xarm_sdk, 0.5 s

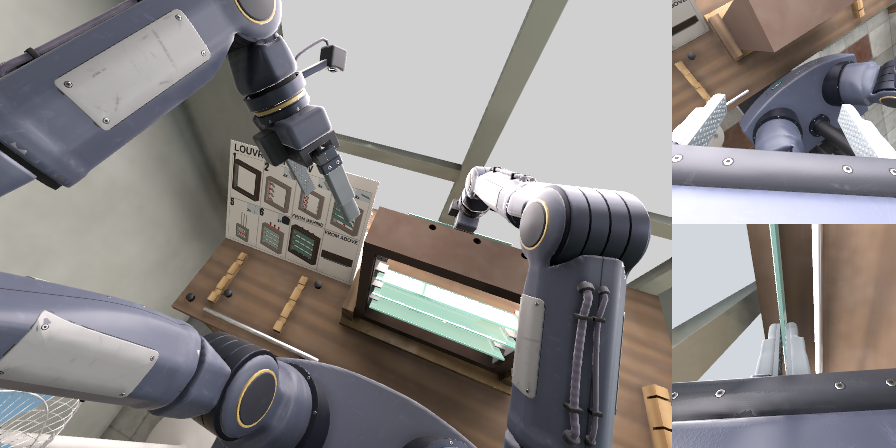R 641 -87 98, 24 0 -97, -97 0 -24, 4. L 297 154 457, -6 -42 -91, -51 -77 39, 110. Base. Camera 42 30 751, 57 24 -78, 39 -92 0
right.set_servo_cartesian([640.7, -86.5, 98.2, -166.1, 0.0, -90.0])
right.set_gripper_position(27)
left.set_servo_cartesian([296.6, 153.6, 457.3, 156.6, -9.5, -29.6])
left.set_gripper_position(848)
base.move(0.0, 0.0, 0.0)

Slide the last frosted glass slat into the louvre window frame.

right.set_servo_cartesian([640.3, -86.6, 120.1, -166.0, 0.1, -90.0])
right.set_gripper_position(0)
left.set_servo_cartesian([296.5, 153.6, 457.4, 156.6, -9.6, -29.6])
base.move(0.1, 0.1, 0.0)
